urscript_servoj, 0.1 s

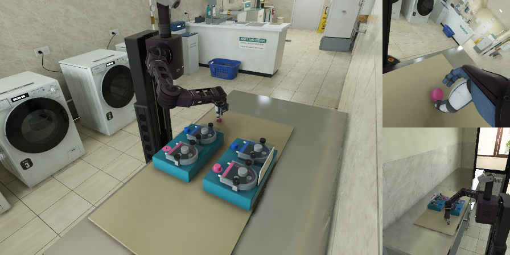R joints 67 53 -88 110 99 -51 -49, 397 -96 48, 0 0 -100, -9 100 0, 40, tips 13 13 104, 20 65 105, 5 66 105, -8 34 55, -18 33 50. Torso joints 735. Base. Camera 718 -1154 691, -36 76 -55, 92 40 -5
servoj([1.1632, 0.9279, -1.5368, 1.9162, 1.7208, -0.8987, -0.8560])
rq_move(127)
set_thumb([0.013, 0.013, 0.104])
set_index([0.020, 0.065, 0.105])
set_middle([0.005, 0.066, 0.105])
set_ring([-0.008, 0.034, 0.055])
set_little([-0.018, 0.033, 0.050])
set_torso([0.735])
set_base([0.000, 0.000, 0.0000])

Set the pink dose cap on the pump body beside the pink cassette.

servoj([1.1274, 0.9171, -1.5448, 1.8882, 1.7051, -0.8744, -0.8831])
rq_move(154)
set_thumb([0.013, 0.018, 0.104])
set_index([0.020, 0.060, 0.105])
set_middle([0.005, 0.062, 0.105])
set_ring([-0.009, 0.034, 0.055])
set_base([0.000, 0.000, -0.0003])
